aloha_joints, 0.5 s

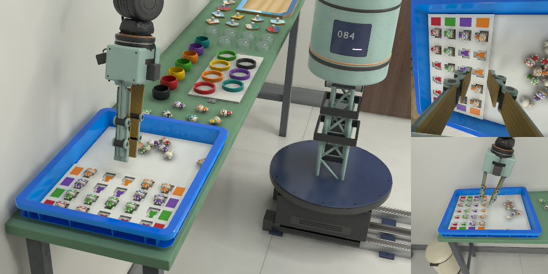R joints 26 65 63 13 37 58, 1040 -434 87, 30 1 -95, -95 5 -30, 37. Torso joints 201. Camera 2162 66 847, -83 -23 -51, -28 96 3
[0.447, 1.137, 1.092, 0.226, 0.651, 1.013, 0.21, 0.201]

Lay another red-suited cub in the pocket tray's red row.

[0.472, 1.179, 0.985, 0.049, 0.920, 0.231, 0.21, 0.201]
